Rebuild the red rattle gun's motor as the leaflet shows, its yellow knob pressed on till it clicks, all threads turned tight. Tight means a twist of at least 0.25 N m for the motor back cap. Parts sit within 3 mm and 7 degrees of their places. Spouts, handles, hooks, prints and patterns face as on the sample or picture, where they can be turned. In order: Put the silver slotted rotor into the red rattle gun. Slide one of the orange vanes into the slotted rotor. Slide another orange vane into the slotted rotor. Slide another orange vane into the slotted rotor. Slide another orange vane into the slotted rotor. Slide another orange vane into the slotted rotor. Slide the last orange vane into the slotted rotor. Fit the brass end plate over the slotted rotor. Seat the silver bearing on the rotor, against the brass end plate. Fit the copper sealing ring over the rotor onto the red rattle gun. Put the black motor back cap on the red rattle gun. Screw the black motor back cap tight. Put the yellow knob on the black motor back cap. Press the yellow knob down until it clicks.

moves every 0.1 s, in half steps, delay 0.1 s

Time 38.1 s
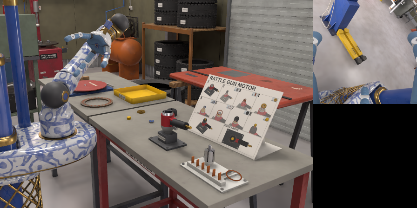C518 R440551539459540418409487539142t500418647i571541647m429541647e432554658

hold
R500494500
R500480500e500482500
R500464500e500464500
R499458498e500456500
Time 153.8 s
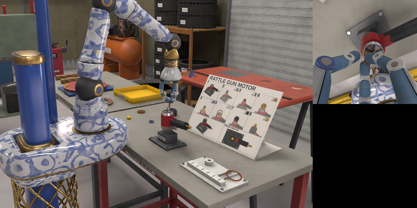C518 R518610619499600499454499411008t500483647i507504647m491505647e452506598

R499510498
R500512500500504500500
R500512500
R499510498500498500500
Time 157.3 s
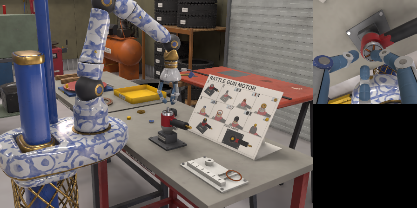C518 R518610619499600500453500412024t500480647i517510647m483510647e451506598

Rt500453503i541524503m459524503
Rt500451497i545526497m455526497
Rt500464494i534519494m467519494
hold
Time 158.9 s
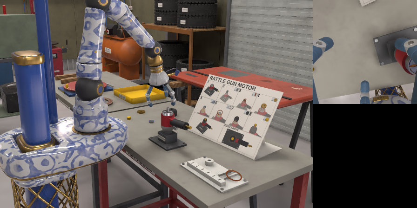C518 R510617641521596516478520405106t500436647i552530647m449530647e446505596

R465528597505464494500t500508500i490494500m510494500
R466530601502462496500t500508499i490494497m510494496
R466530601499462496500t500508500i490494493m510494492
R465530599499462496500t500509500i495497496m504498496
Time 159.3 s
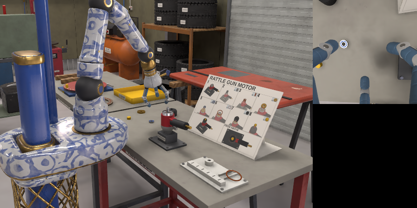C518 R504623661522595524504524403082t500445647i540523646m461523646e448507606

R465530597501462494500t500509499i495498494m503498495
R468532597501462494500t500511493m502499497
R468534597501464494500t500506497i498499499m503499499
R467536598499464496500t500504501i494497497m506497497
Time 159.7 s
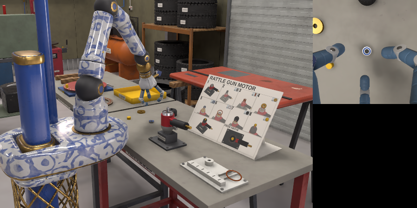C518 R496630682519594528531522408062t500457645i532519639m468519639e451513619

R467538595496464495500t500502497i500500499m500500499
R471536587488468501500t500503497i500499500m500500501
R477534578479472506500t500504498i498499501m502499501
R482532566474478509500t500501497i502501500m498501500
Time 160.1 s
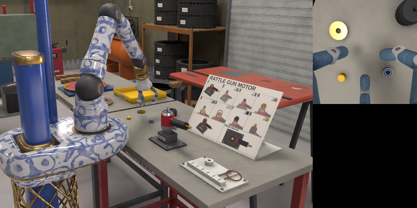C518 R489638702513595528554516417056t500462641i530518638m470518638e452521634

R483532561472480509500i502501500
R484536558470480510500
R486544554474480509500
R489548538482484506500
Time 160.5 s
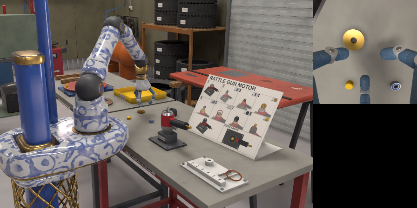C518 R485645715504600508566504425057t500463638i531518638m468518638e455537649

R493544523491490504500
R496526511498494501500
R500510503
hold
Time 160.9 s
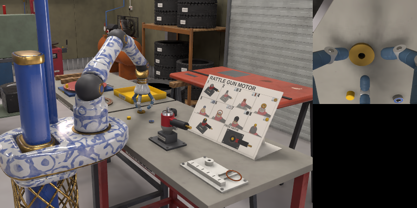C518 R483654721500600499572499431058t500463638i532518638m468519638e457549657

hold
R497500500
R494502502
R494510502
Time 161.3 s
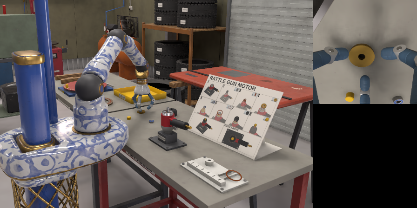C518 R483654721500600500572500431058t500463638i532518638m468519638e456549657

R496518501
R499518498
R499514498
hold
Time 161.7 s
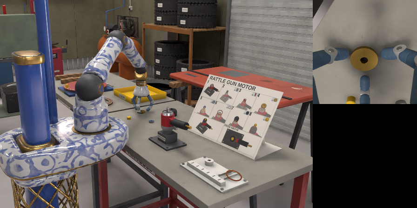C518 R482657721500600500572499431058t500463638i532518638m468519638e456550657

R500502500
hold
hold
R501504502t500504496i496498494m505497494
R500508503t500505494
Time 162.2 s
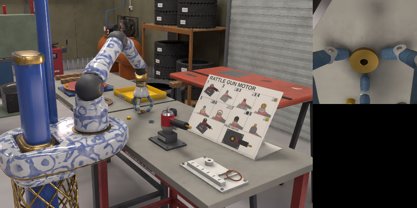C518 R482658721500600500572500431058t500463638i532518638m468519638e456551658

R500512500i496498496m504497496
R500510500t500502498i496498499m504498499
R500506500i496498500m504497500
Rt500501500i496497500m504498500
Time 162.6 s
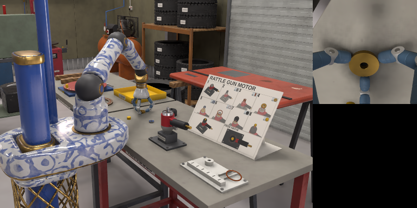C518 R482660721500600500572500431047t500468632i527516633m473515633e456552658

Rt500502500i496497500m499500500
Rt500499502i499499500m501500500
Rt500502500i497498498m504498498
R499504498t500504500i494497497m508496497
Rm507496497
Rt500503500
hold
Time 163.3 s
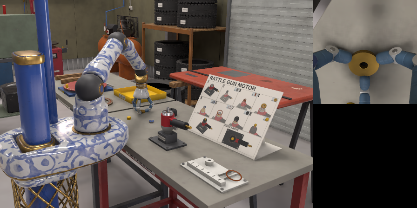C518 R482660721500600500572500431041t500469633i524514632m476513632e456552658

hold
R500498497
R500494497
R500486500
R500482500
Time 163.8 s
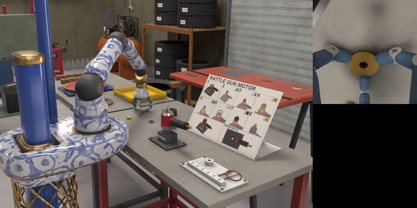C518 R482659721500600500572500431042t500469634i524514632m476513632e456552658

Rt500504498
R500494500
Rm505498498
hold
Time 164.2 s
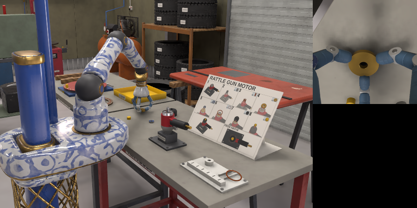C518 R482657721500600500572500431041t500469633i524514632m476513632e456551658

R500494497
R503478490503500498500
R505458481509500496500
R509446463520500493500
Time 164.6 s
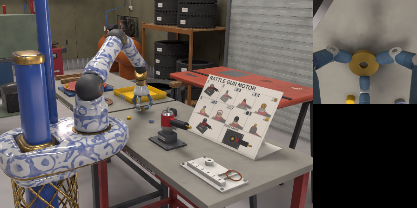C518 R483654720502600502572500431041t500469633i524514632m476513632e456549657

R514444446527500489500
R518448434533500487500
R518450428532500486500
R522452420523500487500
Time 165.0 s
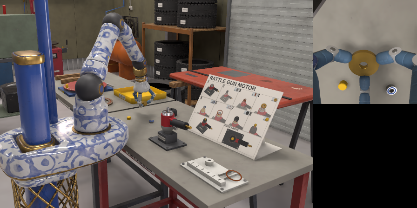C518 R486643709509597523572509432041t500469633i524514632m476513632e454530643

R526450412514500489500
R530448404504502492500
R529450403496502495500
R529454403492502496500
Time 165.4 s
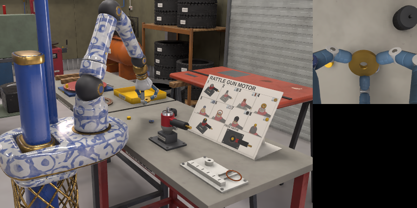C518 R492632691517593531573510432041t500469633i524514632m476513632e453516625

R532456403492500496500i495498498
R532456400492500496500
R532458400492502496500
R532460400491502494500
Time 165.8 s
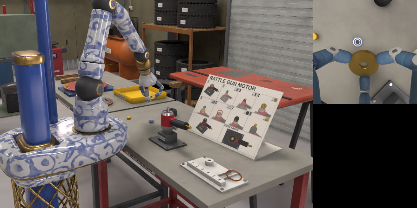C518 R498623670520594528573505432041t500469633i524514632m476513632e450508609

R533462402489502496500
R534464399489502496500
R534466399489502496500
R534470399486502501500
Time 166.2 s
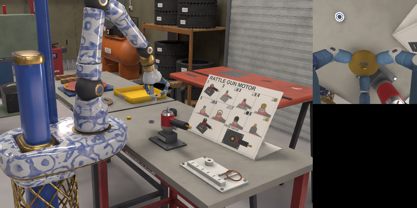C518 R505616649524595522572498431041t500469633i524514632m476513632e444505594

R535472401482502509500
R536478405476502518500
R535484413475502527500
R533494417477500530500
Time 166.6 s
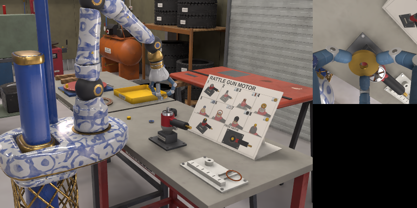C518 R511610628516598510572495431041t500469633i524514632m476513632e442504588

R531506421483500528500
R521524441489500518500
R511534469
R504526489497500502500
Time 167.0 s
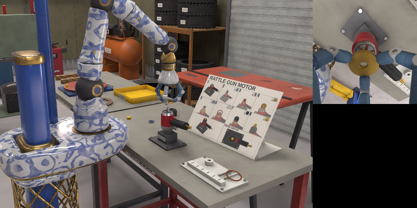C518 R516613614500600501572500431041t500469633i524514632m476513632e450505593

hold
R500500500t500504498i496497499
hold
hold
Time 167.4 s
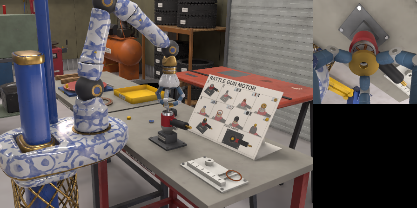C518 R516616613499600500572500431042t500469633i524514633m476514632e453506595

R500502500
R498506501501500502500
R498508501
R500510500501500502500
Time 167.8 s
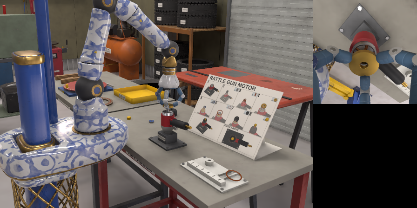C518 R516617614499600500572501431042t500470633i524514633m476514632e453506596

R500510500
R500510500
R500510500
R500512500
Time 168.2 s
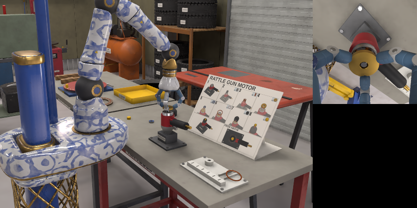C518 R516619614498600500572502431042t500470633i524514633m476514632e454507597

R500512500
R500512500i494498497
R500510500
R500506500
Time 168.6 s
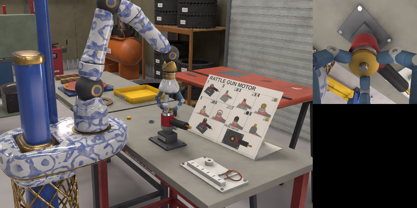C518 R516622614498600500572501431041t500470633i524514633m476514632e456507598

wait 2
Rt500503499i496498499m504497499
R500498500t500501500i498499500m502499500
Rt500500501i501500500m500501500
R500496500t500499502i501501500m499501500
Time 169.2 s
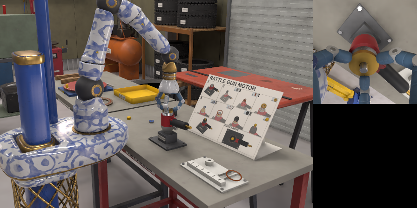C518 R516622614498600500572501431042t500469633i524514633m475514633e456507598

Rt500499501i501501499m499501499
Rt500498502i502501499m498501499
Rt500496504i504502502m496502502
Rt500496504i506503505m495503505
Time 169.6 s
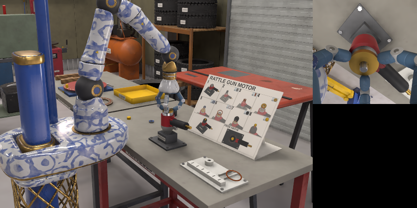C518 R516622614498600500572501431046t500467635i526515632m474515632e456507598

Rt500499501
R500490500t500500499
R500468500t500500499
R497452512502500496500
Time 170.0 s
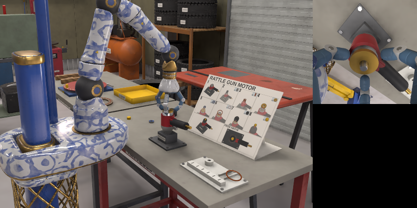C518 R516620614498600500572502431055t500465637i531518637m469518637e456507598

R487450540505500486500t500499500
R480466566510500477500
R474488575517500472500
R473508581519500473500
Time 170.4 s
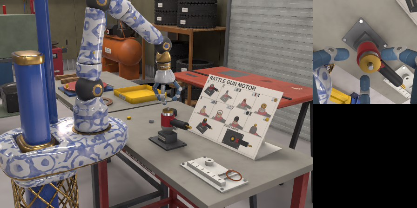C518 R513612623510599506572497431056t500464637i531518637m469518637e447505592

R472522589522500476500
R470532593519498483500
R470540596515498493500
R473546596511498502500
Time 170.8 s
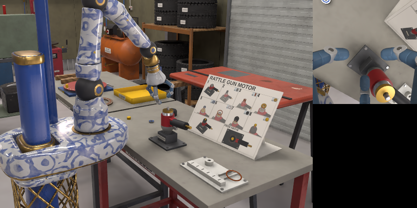C518 R508617642525595519572495431056t500464637i531518637m469518637e443504591

R474552595509500506500
R473556591506498508500
R475560587498498511500
R479564581491500514500
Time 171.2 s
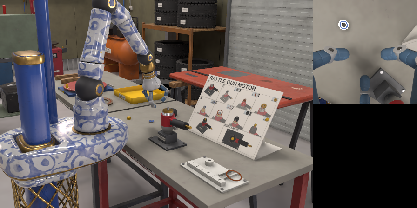C518 R502628662521595523572501431056t500464637i531518637m469518637e450507605

R482566572480500520500
R485568559475498524500
R489570548474500522500
R492570536479500516500
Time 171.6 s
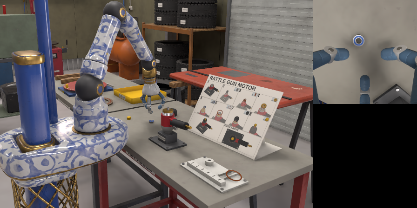C518 R498642676506599508572501431056t500464637i531518637m469518637e458518626

R496562521487500510500e530550550
R499544508e524532525
R501520502
R497504500500500500500
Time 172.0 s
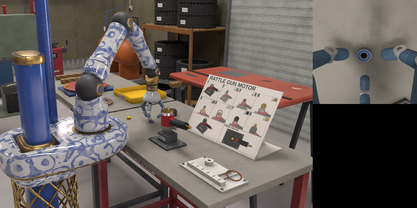C518 R497653680500600499572500431056t500464637i531518637m469518637e464529637

hold
hold
R500508500t500504496i496497495m504498495
R500514500t500505495
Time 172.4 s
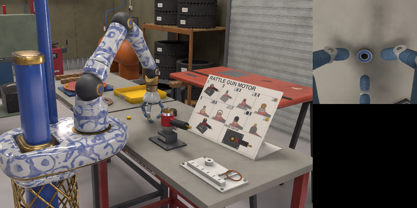C518 R497653680500600499572500431056t500464637i531518637m469518637e464529638

R500518500i496497496m504498496
R500518500i496498499m503498499
R500518500t500501500i496498500m504497500
R500516500t500501500i496498500m504497500
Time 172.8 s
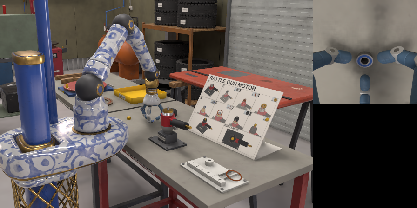C518 R497657680500600499572500431045t500469632i526515632m474515633e465531639

R500512500t500502500i496498500m504497500
R500508500t500503500i496498500m505498500
R500504500i496498500m505498500
Rt500506500i496498500m505498500
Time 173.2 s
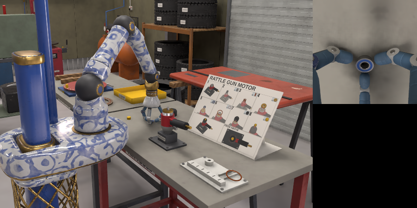C518 R497660680500600499572500431035t500471633i521512633m479512633e466533641

Ri496498500m504497500
Rt500505500i496497500m504497500
Rt500504500i496497500m504497500
Rt500504500i500499500m501500500
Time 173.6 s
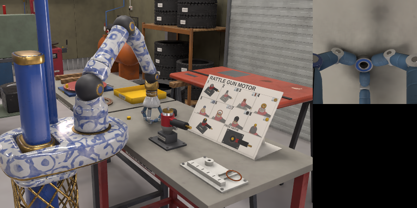C518 R497660680500600499572500431025t500477633i517510633m484509633e466533641

Rt500501499i497499498m503499498
Rt500502497i494497496m506497496
Rt500504496i492496494m508495494
Ri493496495
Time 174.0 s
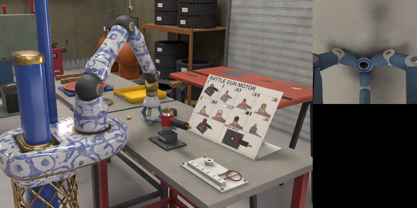C518 R497660680500600499572500431023t500477632i516509632m485509632e466533641

Rt500504498i493497496m506496496
hold
hold
R499478498
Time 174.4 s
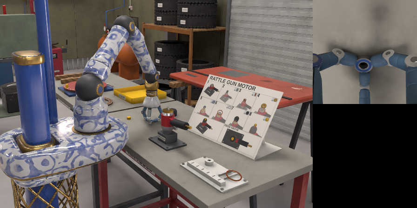C518 R497660680500600499572500431023t500478632i516509632m485508632e466533641

R501456494503500498500
R504438479510500493500
R509428463518500487500
R511432449524500482500
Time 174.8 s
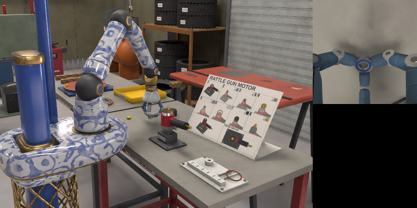C518 R498650677504600504572500431023t500478632i516509632m485508632e464527636

R514438442527500479500
R516442432523500480500
R522440423517500479500
R523442417506500485500
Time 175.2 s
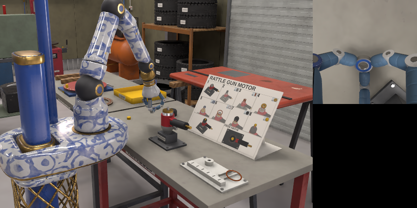C518 R501637665518596522572502431023t500478632i516509632m485508632e458513617

R525442413497502492500
R526446415492502496500
R526446412490502497500
R528450411485502504500
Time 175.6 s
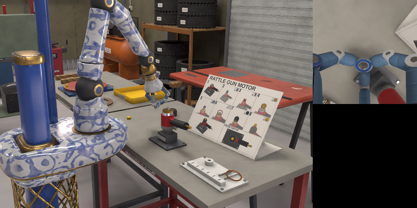C518 R506625647524595521572497431023t500478632i516509632m485508632e449506600

R529454413481502512500
R530460417477500520500
R528466421477500525500
R528472421478502527500
